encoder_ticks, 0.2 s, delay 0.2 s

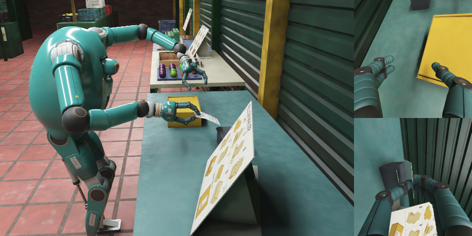R joints 25 62 -37 121 -29 -48 89, 556 -284 924, 99 4 -14, 14 0 99, 0, tips 0 -8 145, 12 6 146, -12 7 146. L joints 87 68 -82 94 108 -31 42, 595 136 932, 38 -59 -71, -92 -24 -30, 79, tips 0 49 145, 12 -47 146, -12 -48 147. Torso joints 462. Base. Camera 454 -1526 1410, 1 93 -37, 100 -2 -1
2336,2756,1632,3421,1719,1497,3064,0,0,-8,145,12,6,146,-12,7,146,3042,2816,1111,3118,3277,1696,2531,79,0,49,145,12,-47,146,-12,-48,147,462,0,0,2048

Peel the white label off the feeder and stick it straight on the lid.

2413,2587,1526,3484,1681,1298,2936,0,0,-1,142,12,3,145,-12,4,145,3046,2819,1111,3121,3275,1695,2534,79,0,49,145,12,-48,146,-12,-47,147,461,0,0,2048
